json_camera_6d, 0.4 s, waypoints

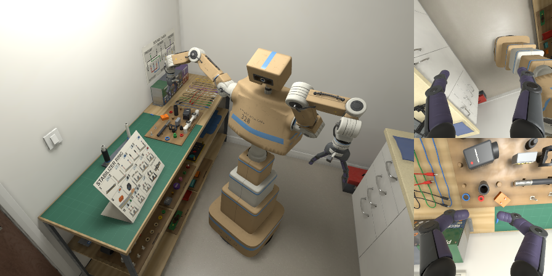R -265 -340 1889, -2 76 65, -44 57 -69, 47, tips 0 -32 130, 0 32 130. L 516 140 1047, -1 76 65, -72 -45 52, 126, tips 0 75 146, 0 -74 147. Base. Camera 1164, 1 -76 -65
{"right": {"position": [-0.265, -0.340, 1.889], "rotation": [0.899, 0.293, -0.326, -0.439, 0.575, -0.691], "gripper": 0.047, "thumb": [0.000, -0.032, 0.130], "index": [0.000, 0.032, 0.130]}, "left": {"position": [0.516, 0.140, 1.047], "rotation": [-0.691, 0.465, -0.553, -0.722, -0.452, 0.523], "gripper": 0.126, "thumb": [0.000, 0.075, 0.146], "index": [0.000, -0.074, 0.147]}, "base": [0.000, 0.000, 0.000]}

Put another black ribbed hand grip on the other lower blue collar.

{"right": {"position": [-0.250, -0.254, 1.947], "rotation": [0.704, 0.461, -0.540, -0.710, 0.448, -0.543], "gripper": 0.047, "thumb": [0.000, -0.033, 0.130], "index": [0.000, 0.032, 0.130]}, "left": {"position": [0.516, 0.140, 1.047], "rotation": [-0.691, 0.465, -0.553, -0.723, -0.451, 0.524], "gripper": 0.126, "thumb": [0.000, 0.075, 0.146], "index": [0.000, -0.074, 0.147]}, "base": [0.000, 0.000, 0.000]}
